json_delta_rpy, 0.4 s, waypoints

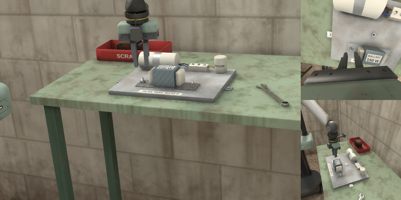R 473 377 962, 0 0 -100, 96 27 0, 20. Camera 1071 -877 1388, -39 84 -37, 92 39 -8

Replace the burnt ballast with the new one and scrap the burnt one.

{"arm": {"position": {"x": 15.7, "y": 15.8, "z": 15.1}, "rotation": {"roll": -0.1, "pitch": -0.1, "yaw": 51.5}, "grip": 0.23}}
